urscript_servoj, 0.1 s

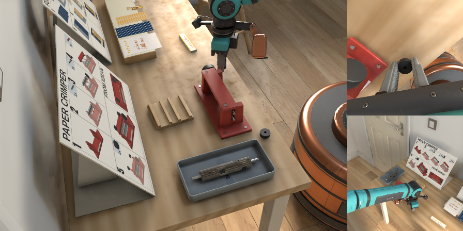R joints 22 0 113 0 66 -161, 594 -216 33, 0 0 -100, -66 -76 0, 25. Camera 1067 576 765, -24 -65 -72, -91 42 -7
servoj([0.3845, 0.0087, 1.9684, 0.0001, 1.1585, -2.8117])
rq_move(197)

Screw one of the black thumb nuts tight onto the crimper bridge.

servoj([0.3839, 0.0037, 1.9545, -0.0003, 1.1780, -2.8109])
rq_move(218)
